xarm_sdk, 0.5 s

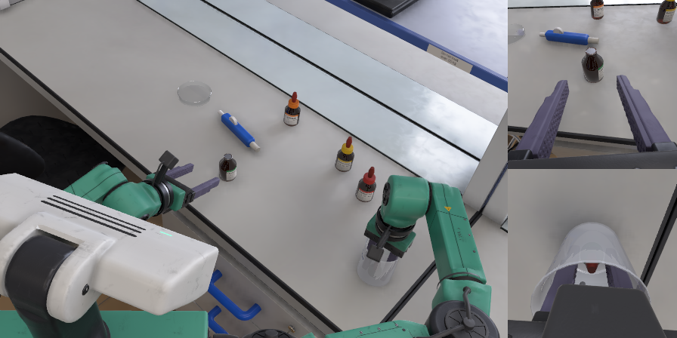R 408 -451 18, 0 0 -100, -65 -76 0, 29. L 586 -96 92, 74 -51 -44, -57 -82 0, 56. Camera -187 -139 949, 68 -6 -73, -3 -100 5
right.set_servo_cartesian([408.2, -450.7, 17.9, -179.9, -0.2, -40.3])
right.set_gripper_position(313)
left.set_servo_cartesian([586.4, -95.9, 91.6, -179.9, -64.1, -35.0])
left.set_gripper_position(598)

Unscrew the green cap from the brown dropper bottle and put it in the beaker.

right.set_servo_cartesian([409.2, -450.8, 75.3, -179.9, -0.2, -40.4])
left.set_servo_cartesian([586.5, -95.7, 91.4, -180.0, -64.1, -34.9])
